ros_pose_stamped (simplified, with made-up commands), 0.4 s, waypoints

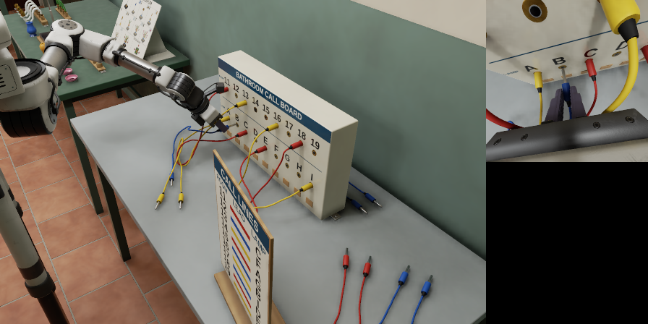R 777 33 109, 57 -2 -82, -3 -100 0, 14. Base. Camera 152 -1014 885, 44 66 -60, 82 -57 -2
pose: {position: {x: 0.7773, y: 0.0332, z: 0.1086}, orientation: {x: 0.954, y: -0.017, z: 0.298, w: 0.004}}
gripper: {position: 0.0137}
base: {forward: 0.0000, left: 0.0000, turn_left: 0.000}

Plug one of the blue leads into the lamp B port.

pose: {position: {x: 0.7793, y: 0.0328, z: 0.1038}, orientation: {x: 0.954, y: -0.015, z: 0.298, w: 0.003}}
gripper: {position: 0.0000}
base: {forward: 0.0002, left: 0.0000, turn_left: 0.000}
